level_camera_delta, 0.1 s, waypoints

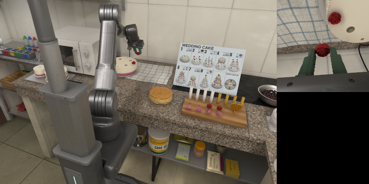R -5 576 1452, 17 87 46, -94 0 35, 27. Base. Camera 743, 0 54 84, 100 1 0

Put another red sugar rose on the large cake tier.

R460500550501500500494 B501500500
